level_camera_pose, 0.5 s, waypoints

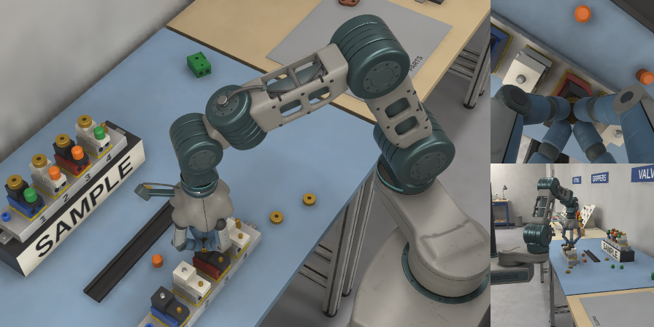R -78 1035 684, 0 100 0, 73 0 68, 12, tips 0 -16 155, 15 0 154, 0 15 154, -14 0 154. Base. Camera 1149, 0 77 64, 100 0 0
R481759421500600500573500568012t500500500i500500500m500500500r500500500 B500500500

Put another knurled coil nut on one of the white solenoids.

R480758421500600500574500567041t500485503i515500504m500516503r484500504
